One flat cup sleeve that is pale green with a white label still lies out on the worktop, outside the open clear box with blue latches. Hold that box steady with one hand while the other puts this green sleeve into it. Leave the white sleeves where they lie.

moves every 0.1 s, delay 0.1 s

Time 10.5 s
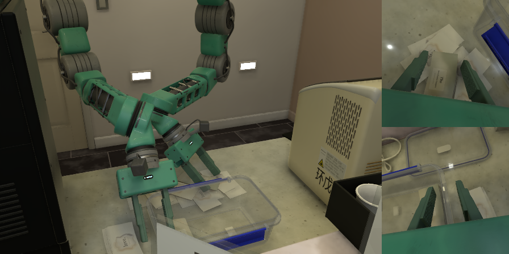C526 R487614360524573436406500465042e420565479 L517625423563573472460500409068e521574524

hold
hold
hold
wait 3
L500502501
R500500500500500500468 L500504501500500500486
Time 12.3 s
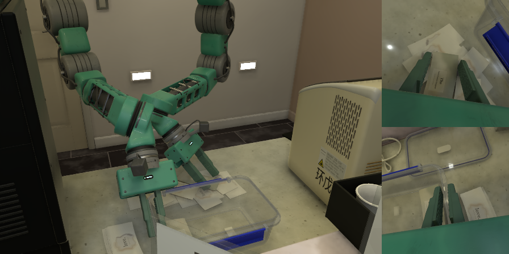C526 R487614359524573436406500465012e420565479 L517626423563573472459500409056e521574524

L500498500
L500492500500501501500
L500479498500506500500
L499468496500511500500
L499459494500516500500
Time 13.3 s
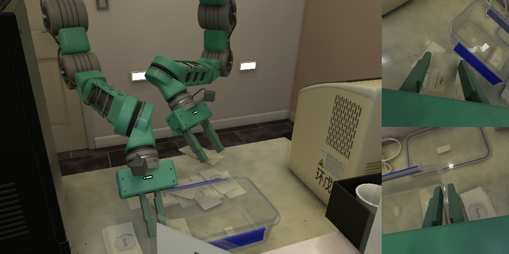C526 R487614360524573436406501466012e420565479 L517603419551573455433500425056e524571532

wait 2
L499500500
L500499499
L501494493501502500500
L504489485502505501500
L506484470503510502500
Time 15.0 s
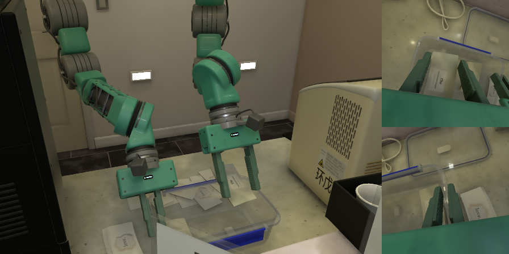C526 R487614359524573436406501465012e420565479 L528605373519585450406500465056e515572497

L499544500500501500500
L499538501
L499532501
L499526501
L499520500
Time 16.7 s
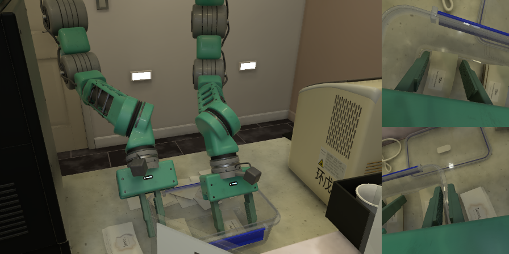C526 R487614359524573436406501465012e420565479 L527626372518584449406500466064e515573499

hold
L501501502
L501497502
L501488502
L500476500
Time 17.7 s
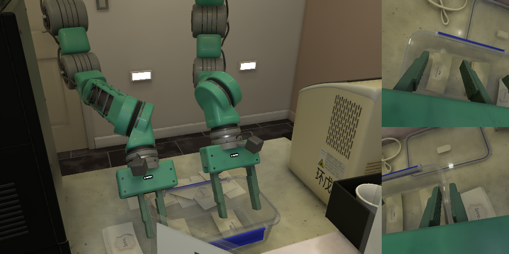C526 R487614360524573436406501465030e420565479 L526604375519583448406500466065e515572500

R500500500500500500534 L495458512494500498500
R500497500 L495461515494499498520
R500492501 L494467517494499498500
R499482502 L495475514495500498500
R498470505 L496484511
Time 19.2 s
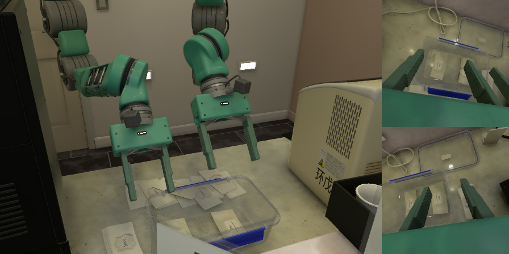C526 R484594367524573436406500465060e417567484 L524586383522577440406500465085e515573509

hold
hold
hold
hold
hold
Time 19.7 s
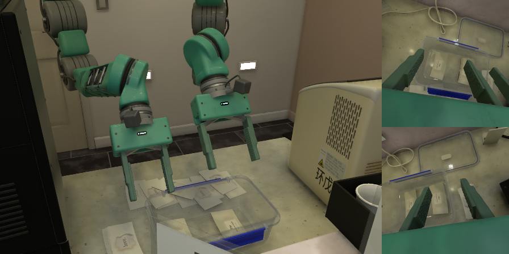C526 R484594367524573436406500465060e417567484 L524586383522577440406500465085e515573509

done
